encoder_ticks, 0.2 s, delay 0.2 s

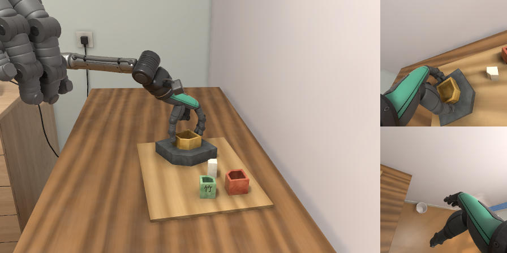R joints 130 17 -79 89 -97 99 -110, 496 32 1181, 0 0 -100, 100 0 0, 96, tips 15 -12 123, 21 106 124, 4 106 125, -13 107 122, -28 104 102. L joints -16 80 27 95 48 -69 60, 474 617 872, 2 2 -100, -59 -81 -3, 70, tips 15 -3 124, 23 -88 126, 6 -88 126, -10 -40 62, -21 -39 56. Torso joints 197. Base. Camera 724 -172 1252, -27 88 -40, 95 30 3
3528,2242,1150,3056,941,3171,800,96,15,-12,123,21,106,124,4,106,125,-13,107,122,-28,104,102,1868,2954,2354,3131,2597,1259,2733,70,15,-3,124,23,-88,126,6,-88,126,-10,-40,62,-21,-39,56,197,0,0,2048

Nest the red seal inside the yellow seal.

3527,2242,1149,3056,940,3170,799,96,15,-12,123,21,106,124,4,106,125,-13,107,122,-28,104,102,1879,3126,2308,3106,2751,1301,2730,61,15,-9,124,23,-86,126,6,-85,126,-10,-40,66,-21,-39,60,197,0,0,2048
